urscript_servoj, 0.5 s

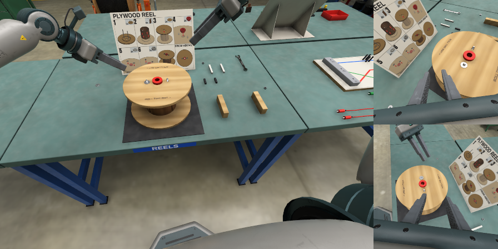R joints 117 52 -109 97 -60 51 -22, 693 -206 1175, 33 57 -75, 86 -51 0, 52. L joints 86 36 -81 85 -86 56 -11, 771 83 1065, 34 -57 -75, -86 -52 1, 33. Torso joints 728. Base. Camera 129 -20 1446, 59 -16 -79, -26 -97 0
servoj([2.0375, 0.9048, -1.9084, 1.6987, -1.0410, 0.8896, -0.3815]) # right
rq_move(152) # right
servoj([1.5062, 0.6199, -1.4092, 1.4915, -1.5018, 0.9799, -0.1953]) # left
rq_move(190) # left
set_torso([0.728])
set_base([0.000, 0.000, 0.0000])

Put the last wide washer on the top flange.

servoj([2.0357, 0.9051, -1.9091, 1.6996, -1.0420, 0.8877, -0.3818]) # right
servoj([1.4522, 0.6292, -1.4718, 1.2736, -1.6549, 0.8391, -0.0297]) # left
rq_move(176) # left
set_torso([0.729])
set_base([0.000, 0.000, -0.0001])
